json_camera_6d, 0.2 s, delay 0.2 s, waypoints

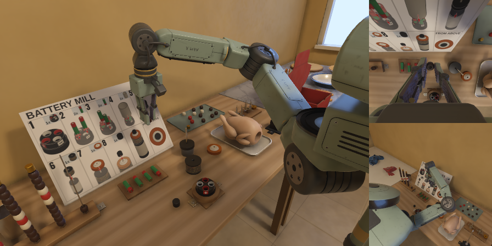R -119 -23 684, -4 80 60, 75 -37 55, 18. Base. Camera 510, -5 -86 -50
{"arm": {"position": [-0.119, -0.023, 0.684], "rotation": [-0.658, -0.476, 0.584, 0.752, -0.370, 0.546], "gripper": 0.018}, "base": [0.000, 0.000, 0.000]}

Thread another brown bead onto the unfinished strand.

{"arm": {"position": [-0.185, -0.003, 0.601], "rotation": [-0.662, -0.435, 0.611, 0.749, -0.368, 0.550], "gripper": 0.015}, "base": [0.000, 0.000, 0.000]}
